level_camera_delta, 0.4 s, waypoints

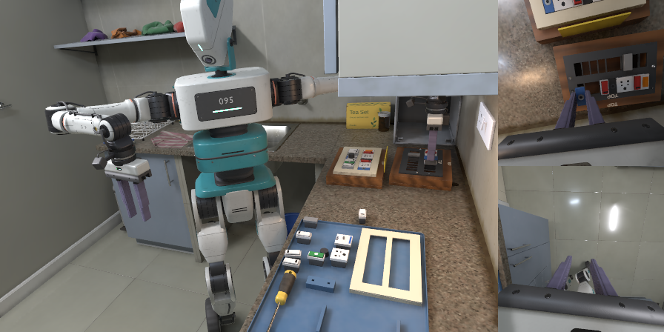R -367 492 878, 0 100 0, -87 0 49, 46. L 618 558 1230, 0 100 0, 44 0 90, 21. Base. Camera 666, -4 39 92, 99 11 0

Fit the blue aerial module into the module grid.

R500500500501501499500 L500511499500500500479 B500500500
